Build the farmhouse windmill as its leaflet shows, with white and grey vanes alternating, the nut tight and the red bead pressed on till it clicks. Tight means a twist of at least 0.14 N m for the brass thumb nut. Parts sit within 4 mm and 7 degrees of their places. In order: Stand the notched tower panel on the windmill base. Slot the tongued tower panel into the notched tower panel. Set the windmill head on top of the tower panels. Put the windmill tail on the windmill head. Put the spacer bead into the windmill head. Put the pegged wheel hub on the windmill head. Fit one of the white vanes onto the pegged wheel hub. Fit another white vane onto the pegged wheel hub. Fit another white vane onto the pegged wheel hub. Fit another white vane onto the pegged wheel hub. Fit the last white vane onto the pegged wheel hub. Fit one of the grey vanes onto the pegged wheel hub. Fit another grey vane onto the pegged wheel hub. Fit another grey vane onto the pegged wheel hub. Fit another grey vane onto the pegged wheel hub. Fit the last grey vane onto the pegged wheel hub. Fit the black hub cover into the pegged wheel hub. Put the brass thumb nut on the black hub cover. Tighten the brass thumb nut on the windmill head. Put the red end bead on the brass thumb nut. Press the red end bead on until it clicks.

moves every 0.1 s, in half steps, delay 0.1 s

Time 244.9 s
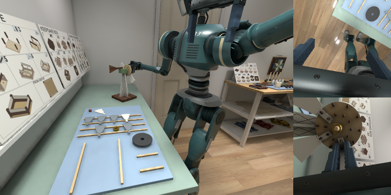C521 R452549552453504412523404483010e539550557 L538500349500600500452500588110e605473327

R496510498477498477500
R498514500471498469500
R498514500469498467500
R500516500467498465500
R500516500467498467500
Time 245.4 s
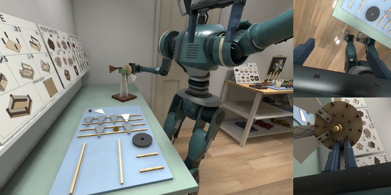C521 R451552551454497411501400503010e538551557 L538500349500600500452500588110e605473327

R502512498473500473500e506500500
R502508498481500478500
R502506500492500488500
R500502500498500496510
R500500500500500500507
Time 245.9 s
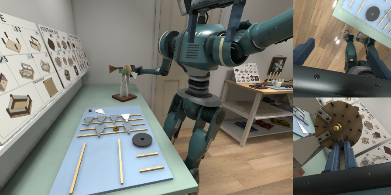C521 R452555551453489413479405523010e538551556 L538500349500600500452500588110e605473327

hold
hold
hold
R506500508
R514502516500500500505
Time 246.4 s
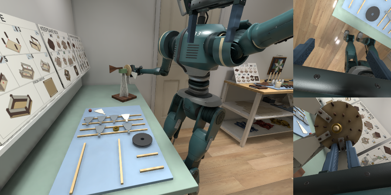C521 R452555551453489413479405523017e538551556 L538500349500600500452500588110e605473327

R529506523500498498500
R541516521500496494500
R558548494499486480500
R573578462501478464500
R580590442503472456500
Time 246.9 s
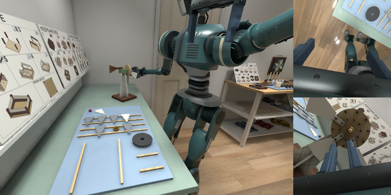C521 R463562553458494410468408522022e542549557 L538500349500600500452500588110e605473327

R584590436503470456500e540490499
R586584432503468456500
R588580428505468456500
R586572426507468456500
R586568420507466456500
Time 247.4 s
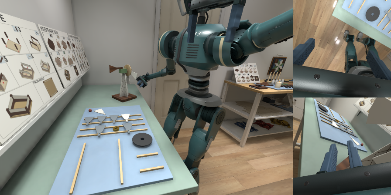C521 R486584536485509402430429504022e553548556 L538500349500600500452500588110e605473327

R584562414509464458500
R580554408513462462500
R575544402517460464500
R571538394521458465500
R559528390525458469500
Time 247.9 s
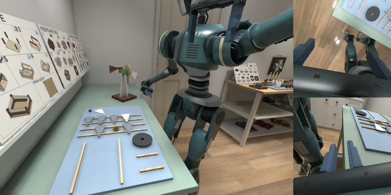C521 R508599511524519405413461470022e557547555 L538500349500600500452500588110e605473327

R547520385529458475500
R529510383536462483500
R513500382542464491500
R491492384546470501500
R471486387550478509500
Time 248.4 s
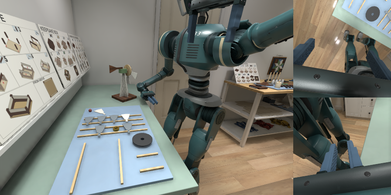C521 R519603484557536426424489436022e547551555 L538500349500600500452500588110e605473327

R451482391550490517500
R433480400549500523500
R419478404547510527500e396546415
R408478408545518529500e403542401
R400480415541530531500
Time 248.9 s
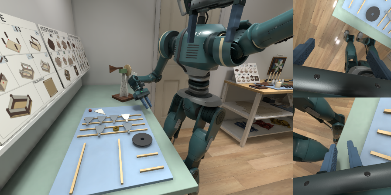C521 R506599455554572456430510430022e519562541 L538500349500600500452500588110e605473327

R394484421537538533500
R388490425533548531500
R390500431529552529500
R417518448521544523500
R447534463510530516500
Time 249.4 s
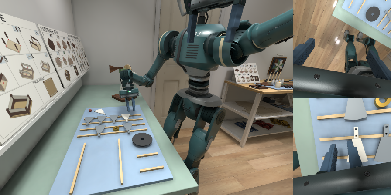C521 R476596432514595473406504467022e500567513 L538500349500600500452500588110e605473327

R475538479504516508500
R494532490
R502520496
hold
hold
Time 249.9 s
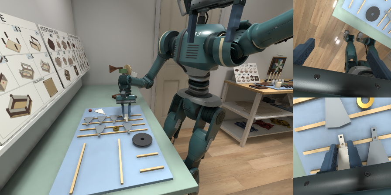C521 R471604428506597475403500477022e500568507 L538500349500600500452500588110e605473327

R500500502
hold
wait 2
R500500502
hold
hold
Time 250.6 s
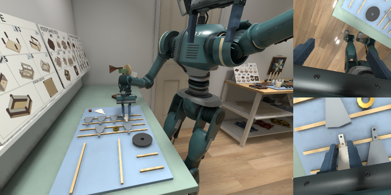C521 R471604428506597475403500476022e500568507 L538500349500600500452500588110e605473327

hold
R500508496
R500518494
R502522494
R502518494
R502510496
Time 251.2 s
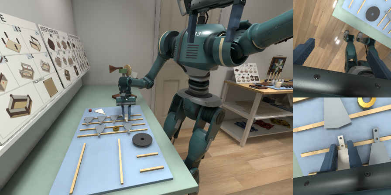C521 R471606428506597475403500477022e501568506 L538500349500600500452500588110e605473327

R502508500500500500477
hold
hold
hold
R498498498
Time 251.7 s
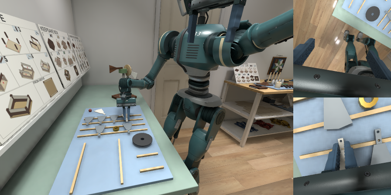C521 R472608427506597475403500477011e502568506 L538500349500600500452500588110e605473327

R500490500
R502476504498498500500
R515460534490492500500
R528452565482484498500
R540452591476480499500e535480623
